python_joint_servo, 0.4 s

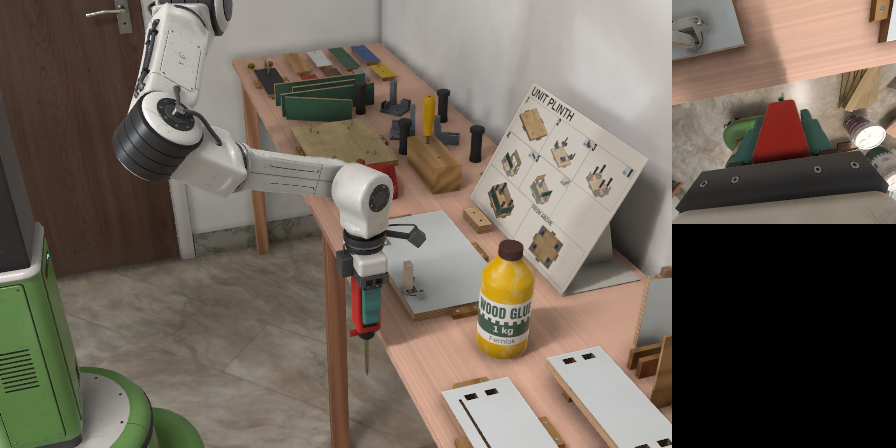R joints 111 80 -131 125 54 -66 -154, 529 -312 67, 0 -3 -100, 0 -100 3, 46. Torso joints 553. Camera 204 -1327 864, 23 83 -51, 96 -28 -3
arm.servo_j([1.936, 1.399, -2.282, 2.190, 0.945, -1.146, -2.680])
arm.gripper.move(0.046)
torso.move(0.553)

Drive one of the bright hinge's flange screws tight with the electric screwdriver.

arm.servo_j([1.965, 1.545, -2.135, 2.343, 1.117, -1.211, -2.669])
arm.gripper.move(0.037)
